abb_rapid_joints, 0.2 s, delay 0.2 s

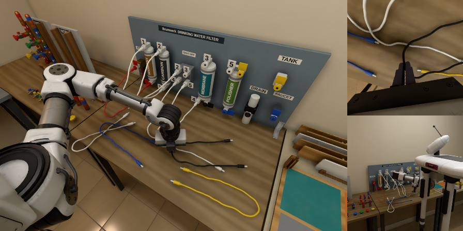R joints -53 99 100 132 -85 -79 -113, 603 -63 72, 8 5 -100, 55 -84 0, 5. Torso joints 666. Base. Camera 294 -296 684, 57 39 -72, 54 -84 -4
MoveAbsJ [-52.7,98.7,99.6,132.3,-85.0,-79.3,-113.1], vmax, fine, tool0;
g_MoveTo 4.8;
Set_torso [666.3];
Set_base [0.0,0.0,0.0];

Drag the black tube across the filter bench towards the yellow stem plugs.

MoveAbsJ [-53.3,95.3,107.1,132.6,-77.1,-76.1,-114.2], vmax, fine, tool0;
g_MoveTo 0.0;
Set_base [0.2,0.0,0.0];
